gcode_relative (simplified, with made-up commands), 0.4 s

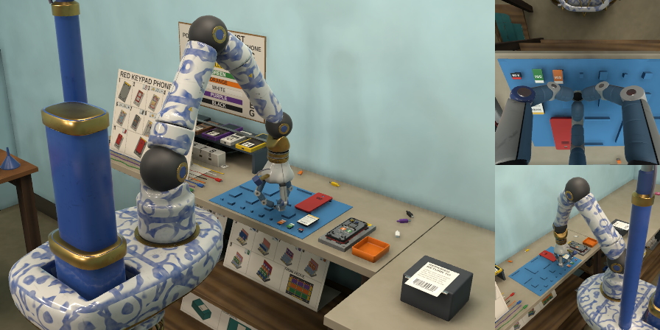R 441 -44 38, 0 1 -100, 50 87 0, 14, tips 0 -15 133, 13 8 133, -12 7 133. Base. Camera -786 -1014 838, 69 61 -39, 66 -75 0

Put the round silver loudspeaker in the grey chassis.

G91 G1 X41.5 Y-104.2 Z0.7 A0.0 B0.0 C0.0 S0.0
